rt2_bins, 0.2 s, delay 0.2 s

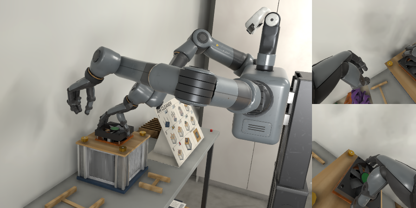R 608 137 213, 5 -1 -100, 100 -6 5, 96, tips 17 -21 118, 30 113 119, 6 112 122, -19 113 118. L 640 319 353, 0 -1 -100, -100 3 0, 19, tips 16 -29 124, 25 -65 125, 6 -64 125, -13 -41 66. Base. Camera 61 1182 697, 32 -90 -29, -94 -35 6

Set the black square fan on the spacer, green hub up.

0 128 128 125 128 128 128 0 128 128 128 128 128 128 128 128 128 128 130 128 128 128 128 128 128 128 203 128 128 128 128 128 128 128 128 128 128 128 128 128 128 128
